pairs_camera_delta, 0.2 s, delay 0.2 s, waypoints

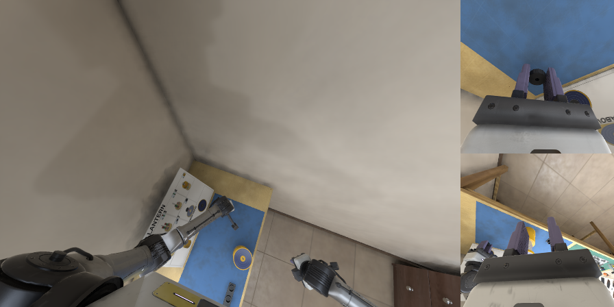R 277 458 676, -1 42 91, 34 85 -39, 36. L -30 315 920, 0 42 91, -93 34 -16, 27. Base. Camera 1014, 0 -42 -91

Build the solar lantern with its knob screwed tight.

R: position x=+0 y=+0 z=+0 rotation rx=+0.0 ry=+0.1 rz=+0.0 | L: position x=+26 y=+26 z=-89 rotation rx=+0.0 ry=-6.2 rz=-12.6 grip=-27 | base forward=+0 left=+0 turn_left=+0.0
